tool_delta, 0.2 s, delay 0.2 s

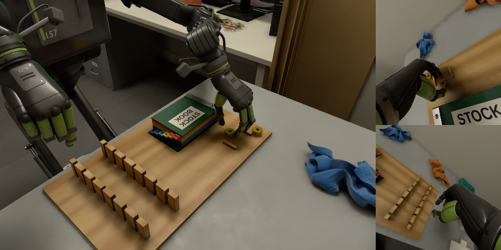R -223 336 377, 0 100 0, 75 0 -66, 7, tips 15 31 125, 16 62 125, 7 44 74, -10 40 66, -22 38 60. L 107 472 569, -1 100 -1, -80 0 59, 36, tips 15 -21 124, 23 -72 126, 6 -72 125, -10 -40 66, -22 -39 60. Base. Camera 1314, -1 64 77, 100 1 0

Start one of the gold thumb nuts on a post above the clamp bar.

R500500500500500500499t500500500i500500501m500500500r500500500l500500499 L500500503t500500500i500500500m500500500r501499500l500500500 B500500500
